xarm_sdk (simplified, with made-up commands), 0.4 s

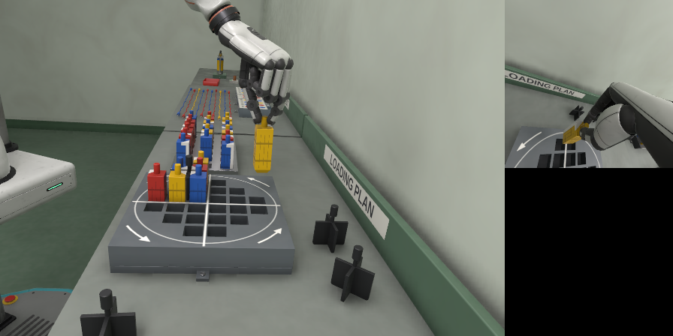R 688 224 264, 6 2 -100, 100 0 6, 0, tips 22 51 176, 23 80 178, 9 64 89, -14 61 79, -31 59 72. Camera 907 -492 443, -29 88 -37, 94 34 7
arm.set_servo_cartesian([688.0, 224.4, 264.3, 176.6, -0.9, 89.8])
arm.set_gripper_position(2)
arm.move_thumb(21.6, 50.6, 176.4)
arm.move_index(22.7, 80.1, 177.9)
arm.move_middle(9.4, 64.4, 89.1)
arm.move_ring(-14.0, 61.0, 79.4)
arm.move_little(-31.1, 59.3, 72.0)

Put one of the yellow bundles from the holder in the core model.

arm.set_servo_cartesian([688.3, 221.3, 248.5, 177.2, -1.3, 88.3])
arm.set_gripper_position(3)
arm.move_thumb(24.1, 66.6, 171.4)
arm.move_index(24.9, 65.6, 172.7)
arm.move_middle(9.4, 63.7, 89.2)
arm.move_ring(-14.2, 61.3, 78.9)
arm.move_little(-30.4, 58.9, 72.6)
